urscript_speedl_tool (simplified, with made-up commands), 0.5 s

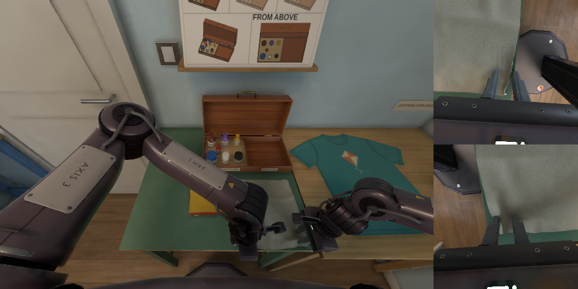R 279 610 133, -14 99 0, 1 0 100, 22. L 97 611 113, 14 99 0, -1 0 -100, 22. Base. Head 0 48. Camera 1431, 0 75 67, 100 0 0

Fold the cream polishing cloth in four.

right: speedl(in_tool([0.001, -0.037, -0.003, 0.00, 0.00, 0.00]), a=5)
right: rq_move(205)
left: speedl(in_tool([0.002, 0.037, -0.004, 0.00, 0.00, 0.00]), a=5)
left: rq_move(205)
set_base([0.000, 0.000, 0.000])
set_head([0.00, 0.00])
